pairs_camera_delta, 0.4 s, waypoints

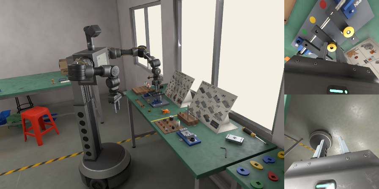R -182 109 1396, 7 93 36, -34 36 -87, 41. L 155 -42 2023, 7 93 36, 62 -33 72, 27. Base. Camera 810, -7 -93 -36

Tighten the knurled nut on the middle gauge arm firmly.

R: position x=+0 y=+0 z=+0 | L: position x=+0 y=+0 z=+1 rotation rx=+3.8 ry=+49.7 rz=+19.4 grip=-27 | base forward=+0 left=+0 turn_left=+0.0
